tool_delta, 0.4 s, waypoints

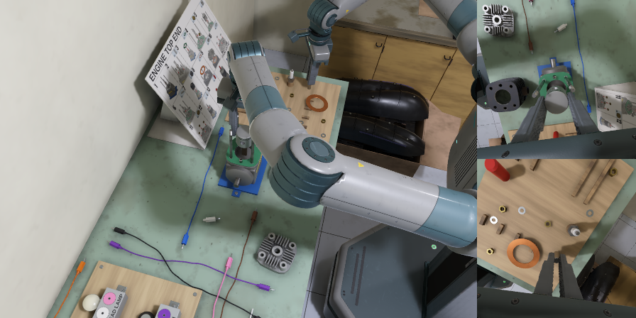R 245 1053 1071, 0 100 0, -11 0 99, 10. L 20 917 734, 0 100 0, -96 0 28, 45. Base. Camera 1924, 0 82 58, 100 0 0

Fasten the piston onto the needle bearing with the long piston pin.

R500500501500500500490 L500500520500500500490 B500500500
